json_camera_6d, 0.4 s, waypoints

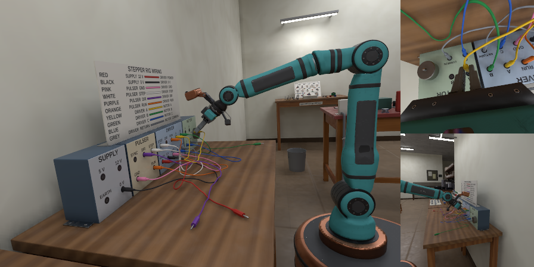R -12 -18 1156, -64 70 33, -27 19 -94, 11. Camera 310, -9 -98 -18
{"arm": {"position": [-0.012, -0.018, 1.156], "rotation": [0.718, 0.692, -0.070, -0.274, 0.190, -0.943], "gripper": 0.011}}

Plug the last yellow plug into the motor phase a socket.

{"arm": {"position": [-0.030, -0.014, 1.167], "rotation": [0.713, 0.697, -0.079, -0.300, 0.201, -0.933], "gripper": 0.000}}
